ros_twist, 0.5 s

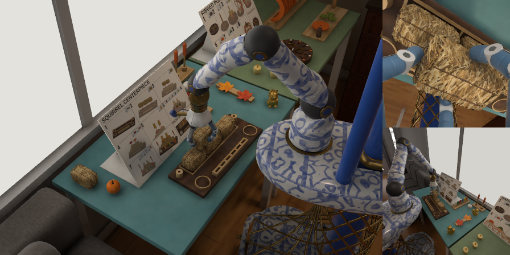R 445 25 125, -1 0 -100, -35 -94 0, 58, tips 0 -36 146, 33 18 146, -33 19 146. Base. Camera 163 1167 1320, 19 -69 -70, -97 -26 -1

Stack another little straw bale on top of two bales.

twist: {linear: {x: -0.003, y: -0.002, z: -0.014}, angular: {x: -0.01, y: 0.00, z: -0.03}}
gripper: {position: 0.043}
thumb: {thumb_x: 0.000, thumb_y: 0.000, thumb_z: 0.000}
index: {index_x: 0.000, index_y: 0.000, index_z: 0.000}
middle: {middle_x: 0.000, middle_y: 0.000, middle_z: 0.000}
cmd_vel: {linear: {x: 0.000, y: 0.000}, angular: {z: 0.000}}
